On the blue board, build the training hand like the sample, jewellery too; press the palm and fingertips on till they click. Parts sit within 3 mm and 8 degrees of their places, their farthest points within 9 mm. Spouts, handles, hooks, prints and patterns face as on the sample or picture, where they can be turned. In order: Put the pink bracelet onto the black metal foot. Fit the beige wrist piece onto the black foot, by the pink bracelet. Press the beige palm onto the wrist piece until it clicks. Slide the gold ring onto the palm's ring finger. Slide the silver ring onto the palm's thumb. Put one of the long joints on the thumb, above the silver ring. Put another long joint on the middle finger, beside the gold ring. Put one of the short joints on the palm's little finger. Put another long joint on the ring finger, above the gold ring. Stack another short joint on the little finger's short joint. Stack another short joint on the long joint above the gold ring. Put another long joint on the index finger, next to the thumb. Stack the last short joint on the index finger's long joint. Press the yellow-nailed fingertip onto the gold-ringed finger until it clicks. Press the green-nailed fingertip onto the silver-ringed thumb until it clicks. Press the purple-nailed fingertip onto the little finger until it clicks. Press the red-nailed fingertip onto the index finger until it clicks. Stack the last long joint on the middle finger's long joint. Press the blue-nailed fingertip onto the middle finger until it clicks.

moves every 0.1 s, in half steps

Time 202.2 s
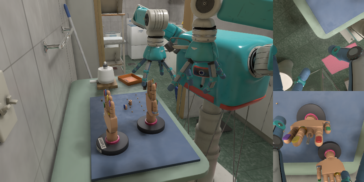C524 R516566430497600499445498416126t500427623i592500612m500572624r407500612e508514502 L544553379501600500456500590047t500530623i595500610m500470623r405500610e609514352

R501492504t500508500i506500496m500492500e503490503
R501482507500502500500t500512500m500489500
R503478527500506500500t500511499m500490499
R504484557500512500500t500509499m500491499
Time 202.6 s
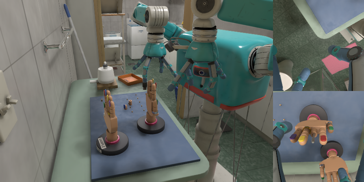C524 R516563434497600500443498418108t500439623i597500608m500561624r407500612e507511504 L545553379501600500456500590047t500530623i595500610m500470623r405500610e609514352

R500500579500516500500t500506500m500490500
R496518592500520500500t500505500m500489500
R489532593500522497500t500505500m500488500e462496585
R483542590500522497500t500506500m500489500
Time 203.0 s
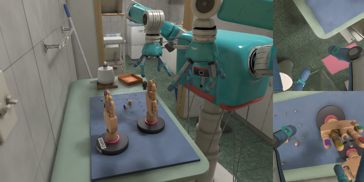C524 R514568454498600499431498428088t500447623i597500608m500548623r407500612e499509522 L545553379501600500456500590047t500530623i595500610m500470623r405500610e609514352

R476546586501520499500t500507500m500488500
R468548583501520499500t500508500m500488500
R459550577500520500500t500508500m500488500
R454554571500520500500t500508500m500488500
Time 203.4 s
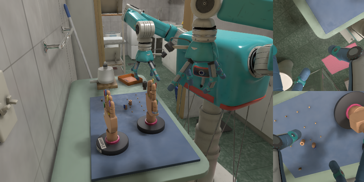C524 R507580471498600500420498439065t500456623i597500608m500534624r407500612e493513539 L544553379501600500456500590047t500530623i595500610m500470623r405500610e609514352

R453558564500518497500t500511500m500488500
R450562558501518499500t500512500m500494500e487528559
R447566552500516500500t500512500m500495500
R449570545500514500500t500507500m500498499
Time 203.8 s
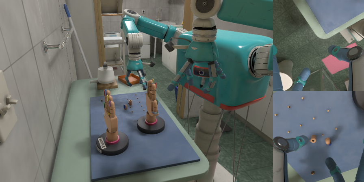C524 R495594484500600500413500450042t500470623i597500608m500526624r407500612e489520552 L545553379501600500456500590047t500530623i595500610m500470623r405500610e609514352

R456574535500512500500t500505498i499500501m500489496r497500498
R467574526500510500500t500503500i499500500m500499500r496500497
R480562516500506500500t500505499i499500501m500494498r497500497
R491542505t500512496i497500503m500486494r501500501
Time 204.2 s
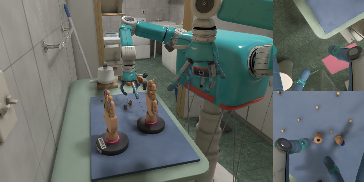C524 R489609489500600500410500456031t500475622i596500609m500520622r406500610e487530557 L544553379501600500456500590047t500530623i595500610m500470623r405500610e609514352

R499522501t500501500i501500499m500501500r499500499
R501508501t500498502m500507503r497500497
Rr497500497
Rm500506502r497500497
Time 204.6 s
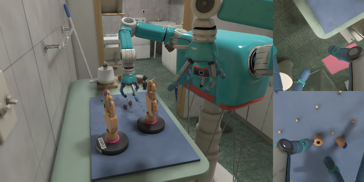C524 R489612489500600500410500456033t500476623i596500609m500523623r406500611e487531556 L545553379501600500456500590047t500530623i595500610m500470623r405500610e609514352

hold
R501500499t500503499m500497499r498500498
R501510499t500506498i497500503m500491497r499500499
R504522499t500502499i500500501m500498499r498500498e498508489
R504532499t500504498i498500502m500495498r498500499
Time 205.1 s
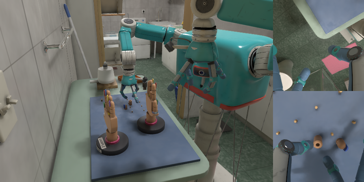C524 R489615489500600500410500456025t500480622i596500609m500519621r407500611e486533555 L544553379501600500456500590047t500530623i595500610m500470623r405500610e609514352

R503532500t500503501i501500499m500499502r497500497
R501524501t500502502
R500514500t500502502m500499502
Rt500504500m500496500
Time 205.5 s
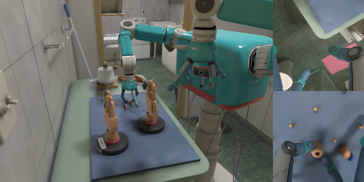C524 R489621488500600500410500456022t500482624i595500610m500518623r405500609e486536554 L544553379501600500456500590047t500530623i595500610m500470623r405500610e609514352

Rt500506500m500495500
Rt500506500m500494500
Rt500505500m500495500
Rt500502498m500496498
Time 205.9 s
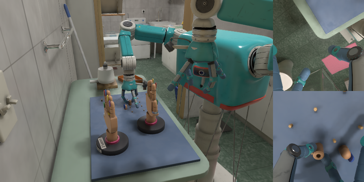C524 R489621488500600500410500456014t500487624i595500610m500514624r404500608e485536554 L545553379501600500456500590047t500530623i595500610m500470623r405500610e609514352

Rt500505496i500500499m500491495r502500502
R501490501t500509495i497500503m500486492r504500504
R501478499t500510495i494500505r505500504
R502460493i494500504r505500504
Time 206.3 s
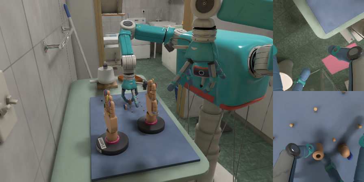C524 R489619488500600500410500456012t500488623i592500613m500513623r407500611e486535554 L544553379501600500456500590047t500530623i595500610m500470623r405500610e609514352

R500442486i494500504r505500504
R498424472500498500500i496500503r505500504
R497414456i494500504r506500504e508460468
R502412443500498500500e510458455
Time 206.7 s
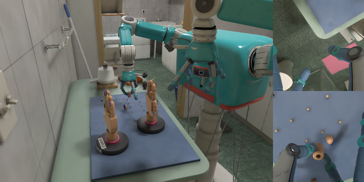C524 R488604482500600500411500455012t500488623i586500617m500513623r413500616e487528551 L544553379501600500456500590047t500530623i595500610m500470623r405500610e609514352

R505414435500496500500i498500501r505500503e510464447
R511418432500496500500i499500501r505500503e512470440
R513422430500496500500i499500501r505500503e515472437
R521426428500496500500e519472433
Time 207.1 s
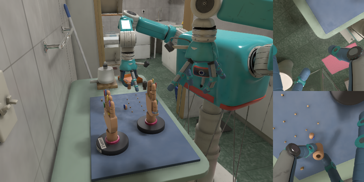C524 R490586467500600500412500452012t500488623i583500619m500513623r419500619e490520538 L544553379501600500456500590047t500530623i595500610m500470623r405500610e609514352

R529426429500496500500i502500499r503500501e523472431
R536428430500494500500e527472433
R543432432500494500500r502500501e533472433
R551436435500496500500r503500501
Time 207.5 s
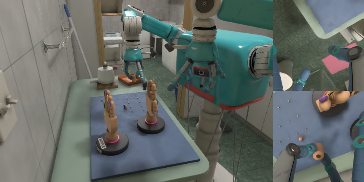C524 R497571451501600500414501449012t500488623i584500618m500513623r422500621e496514523 L544553379501600500456500590047t500530623i595500610m500470623r405500610e609514352

R560440438499496501500
R567450443499496501500
R569468448500496500500
R558488462500496500500
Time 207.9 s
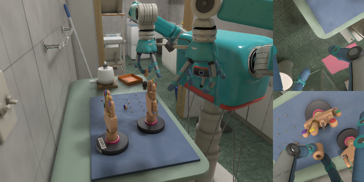C524 R511561438500600500416501446012t500488623i584500618m500513623r425500622e504510510 L545553379501600500456500590047t500530623i595500610m500470623r405500610e609514352

R533508480
R513516493
hold
hold
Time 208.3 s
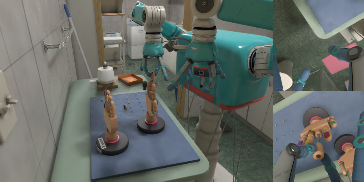C524 R515563435500600500416500446012t500488623i584500618m500513623r425500622e506511507 L544553379501600500456500590047t500530623i595500610m500470623r405500610e609515352

hold
R501506501499498501500
R501516501496498501500e496500507
R501518501
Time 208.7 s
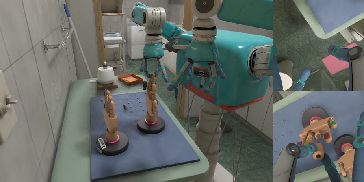C524 R515565435500600499417499445012t500488623i584500618m500513623r425500622e505511508 L544553379501600500456500590047t500530623i595500610m500470623r405500610e609515352

R501516501
R501520501
R501526501
R503530500
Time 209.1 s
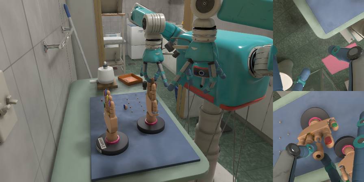C524 R515570435500600498417499445012t500488623i584500618m500513623r425500622e504513508 L545553379501600500456500590047t500530623i595500610m500470623r405500610e609515352

R503532500t500507497m500490495
R501524501t500502499m500497499
R501516501t500499500i501500500m500501500
R501506501t500498500m500502500
